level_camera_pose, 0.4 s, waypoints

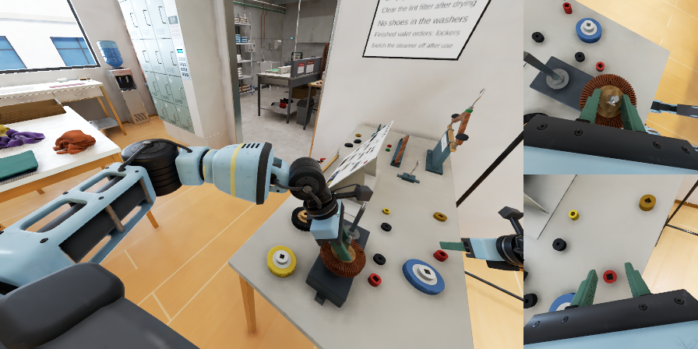R 573 477 288, 2 82 58, 100 0 -3, 48. L 198 386 230, 53 82 -24, -40 -1 -91, 35. Base. Camera 1324, 0 60 80, 100 0 0
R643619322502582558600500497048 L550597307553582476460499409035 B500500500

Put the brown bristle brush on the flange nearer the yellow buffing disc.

L549606307553582476460500409023
